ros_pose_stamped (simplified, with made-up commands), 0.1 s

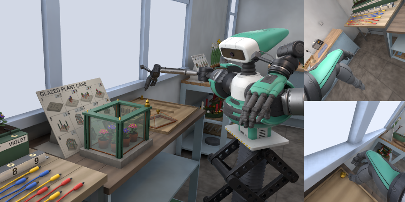R 394 -806 98, 29 -23 -93, -28 -95 15, 34, tips 15 22 124, 24 71 126, 7 71 125, -10 40 66, -21 39 60. L 299 484 302, 0 1 -100, -91 -42 0, 96, tips 15 12 123, 21 -106 124, 4 -106 125, -13 -107 122, -28 -104 102. Base. Camera 753 1175 550, -19 -94 -26, -98 19 5
right_pose: {position: {x: 0.3935, y: -0.8058, z: 0.0976}, orientation: {x: 0.974, y: -0.126, z: 0.160, w: 0.098}}
right_gripper: {position: 0.0338}
right_thumb: {thumb_x: 0.0148, thumb_y: 0.0223, thumb_z: 0.1243}
right_index: {index_x: 0.0235, index_y: 0.0712, index_z: 0.1256}
right_middle: {middle_x: 0.0066, middle_y: 0.0709, middle_z: 0.1250}
right_ring: {ring_x: -0.0097, ring_y: 0.0405, ring_z: 0.0657}
right_little: {little_x: -0.0211, little_y: 0.0387, little_z: 0.0596}
left_pose: {position: {x: 0.2993, y: 0.4844, z: 0.3017}, orientation: {x: -0.842, y: 0.539, z: 0.003, w: 0.002}}
left_gripper: {position: 0.0960}
left_thumb: {thumb_x: 0.0151, thumb_y: 0.0120, thumb_z: 0.1231}
left_index: {index_x: 0.0211, index_y: -0.1057, index_z: 0.1242}
left_middle: {middle_x: 0.0040, middle_y: -0.1062, middle_z: 0.1253}
left_ring: {ring_x: -0.0125, ring_y: -0.1069, ring_z: 0.1215}
left_little: {little_x: -0.0281, little_y: -0.1044, little_z: 0.1022}
base: {forward: 0.0000, left: 0.0000, turn_left: 0.000}

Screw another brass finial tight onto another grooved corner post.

right_pose: {position: {x: 0.3958, y: -0.8064, z: 0.0935}, orientation: {x: 0.974, y: -0.125, z: 0.160, w: 0.098}}
right_gripper: {position: 0.0337}
right_thumb: {thumb_x: 0.0142, thumb_y: 0.0218, thumb_z: 0.1244}
right_middle: {middle_x: 0.0062, middle_y: 0.0710, middle_z: 0.1250}
right_ring: {ring_x: -0.0097, ring_y: 0.0404, ring_z: 0.0652}
right_little: {little_x: -0.0209, little_y: 0.0387, little_z: 0.0596}
left_pose: {position: {x: 0.2995, y: 0.4845, z: 0.3016}, orientation: {x: -0.842, y: 0.539, z: 0.003, w: 0.002}}
